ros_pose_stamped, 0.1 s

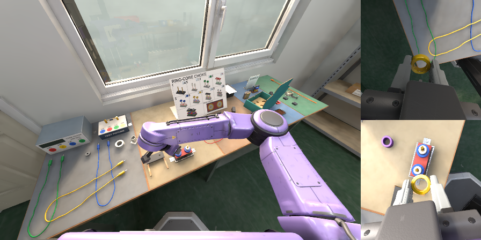R 409 25 905, 32 -28 -91, -65 -76 0, 35. L 262 613 1014, 0 0 -100, -4 -100 0, 35. Base. Head 0 47. Camera 130 1 1393, 68 0 -73, 0 -100 0
right_pose: {position: {x: 0.4090, y: 0.0254, z: 0.9052}, orientation: {x: 0.914, y: -0.341, z: 0.204, w: 0.076}}
right_gripper: {position: 0.0347}
left_pose: {position: {x: 0.2615, y: 0.6133, z: 1.0143}, orientation: {x: -1.000, y: 0.021, z: 0.000, w: 0.000}}
left_gripper: {position: 0.0345}
base: {forward: 0.0000, left: 0.0000, turn_left: 0.000}
head: {pan: 0.001, tilt: 0.821}

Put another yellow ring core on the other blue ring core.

right_pose: {position: {x: 0.4187, y: 0.0137, z: 0.8991}, orientation: {x: 0.909, y: -0.355, z: 0.203, w: 0.080}}
right_gripper: {position: 0.0000}
left_pose: {position: {x: 0.2681, y: 0.5986, z: 1.0090}, orientation: {x: -1.000, y: 0.023, z: 0.000, w: 0.000}}
left_gripper: {position: 0.0246}
head: {pan: 0.003, tilt: 0.820}
